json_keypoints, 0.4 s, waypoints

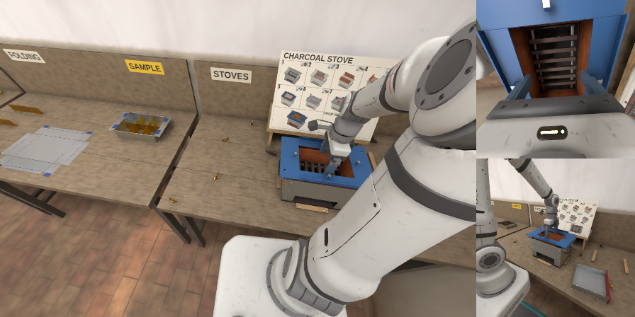R 411 -108 174, 0 0 -100, 100 -9 0, 99. Base. Camera -2 158 674, 62 6 -78, 10 -100 0
{"arm": {"points": [411.0, -107.4, 293.7, 351.3, -102.3, 173.9, 469.7, -112.7, 173.5]}, "base": [0.0, 0.0, 0.000]}

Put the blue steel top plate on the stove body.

{"arm": {"points": [409.3, -110.6, 278.6, 343.2, -104.5, 159.4, 472.5, -117.1, 157.8]}, "base": [0.2, 0.0, 0.000]}
